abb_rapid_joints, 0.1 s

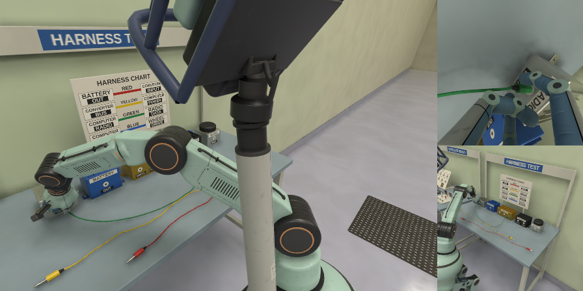R joints -38 46 57 -29 49 51, 611 394 47, 46 1 -89, 89 0 46, 34, tips 0 28 101, 22 12 146, -20 10 145. Torso joints 177. Base. Camera -201 460 638, 61 -64 -46, -71 -70 2
MoveAbsJ [-37.7,45.5,57.2,-29.5,48.9,51.4], vmax, fine, tool0;
g_MoveTo 34.1;
Set_thumb [0.0,28.0,101.2];
Set_index [21.6,12.0,146.2];
Set_middle [-19.9,10.4,144.7];
Set_torso [177.2];
Set_base [0.0,0.0,0.0];

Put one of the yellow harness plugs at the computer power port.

g_MoveTo 38.8;
Set_thumb [0.0,28.0,102.3];
Set_index [23.5,13.2,146.9];
Set_middle [-24.4,13.6,146.3];
Set_base [0.2,0.0,0.0];
